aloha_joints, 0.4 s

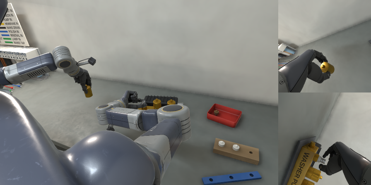R joints -11 73 -100 71 -1 -81 23, 596 96 98, 76 -58 -30, 60 80 -1, 14, tips 15 25 125, 15 65 126, 7 44 68, -10 42 60, -22 40 54. L joints 70 94 -80 108 62 -87 72, 490 350 178, 0 -1 -100, -82 -57 0, 30, tips 16 -25 124, 24 -70 125, 6 -71 125, -10 -43 56, -22 -41 51. Torso joints 588. Base. Camera -1 -334 594, 69 51 -51, 54 -84 -11
[1.220, 1.639, -1.393, 1.879, 1.077, -1.513, 1.253, 0.32, 0.016, -0.025, 0.124, 0.024, -0.070, 0.125, 0.006, -0.071, 0.125, -0.010, -0.043, 0.056, -0.022, -0.041, 0.051, -0.201, 1.279, -1.739, 1.234, -0.019, -1.416, 0.402, 0.15, 0.015, 0.025, 0.125, 0.015, 0.065, 0.126, 0.007, 0.044, 0.068, -0.010, 0.042, 0.060, -0.022, 0.040, 0.054, 0.588, 0.000, 0.000, 0.000]

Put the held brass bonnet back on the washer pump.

[1.220, 1.639, -1.394, 1.880, 1.075, -1.513, 1.254, 0.16, 0.017, -0.039, 0.121, 0.023, -0.062, 0.123, 0.006, -0.064, 0.123, -0.010, -0.043, 0.056, -0.021, -0.041, 0.051, -0.165, 1.352, -1.702, 1.319, 0.040, -1.457, 0.339, 0.18, 0.015, 0.024, 0.125, 0.015, 0.070, 0.126, 0.006, 0.043, 0.074, -0.010, 0.042, 0.063, -0.021, 0.040, 0.059, 0.589, 0.000, 0.000, 0.000]
